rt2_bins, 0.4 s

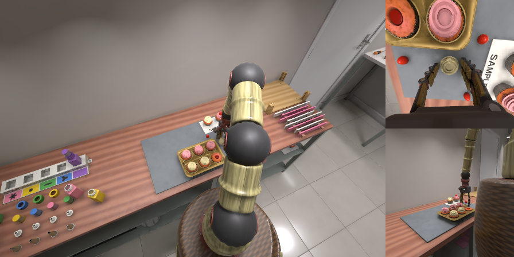R 422 -418 34, 0 0 -100, 99 -14 0, 62. Camera 36 139 1045, 47 -36 -81, -61 -79 0

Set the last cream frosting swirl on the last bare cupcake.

0 128 128 128 129 128 128 158
